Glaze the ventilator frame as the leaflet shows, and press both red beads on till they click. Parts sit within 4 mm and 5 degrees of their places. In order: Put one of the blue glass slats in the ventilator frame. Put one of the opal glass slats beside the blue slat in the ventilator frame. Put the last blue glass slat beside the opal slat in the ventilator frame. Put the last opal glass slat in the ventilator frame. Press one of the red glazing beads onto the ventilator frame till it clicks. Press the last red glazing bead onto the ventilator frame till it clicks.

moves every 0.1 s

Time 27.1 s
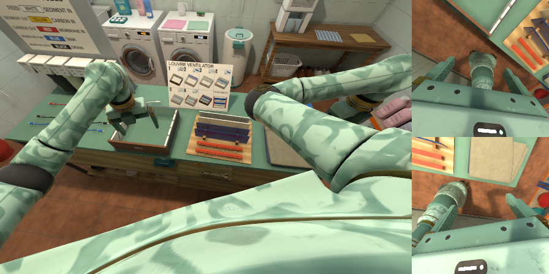C557 R612605324501600500596499527110e541567318 L443612329500600499596500527110e407578271 E484557

hold
L500500499500501500500
L501502498500504500500e497497500
L501506497499509500500e493493500
R500499499 L500510496499515500500e489489500
L498515495499520500500e485486499
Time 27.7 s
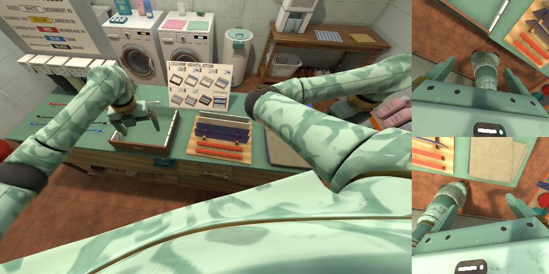C557 R612605324501600500596499527110e541567318 L443615328500600498599500514110e404575271 E484557

L496518494499524500500e483483499
L492521494499525500500e482481497
L487522494500525499500e481481496
L484522495501523499500e482482494
L484520495502520499500e484485494
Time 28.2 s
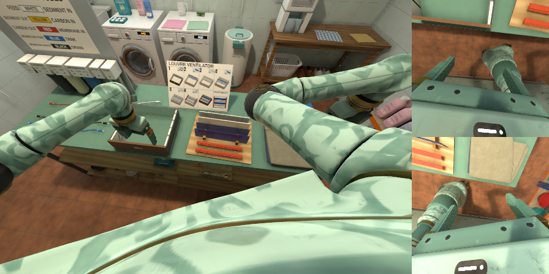C557 R612605324501600500596499527110e541567318 L438626325499600498596500471110e395566269 E484557

L486515497502516499500e488487495
L490510497501511499500e492492496
L494504499501506500500e496495498
hold
hold
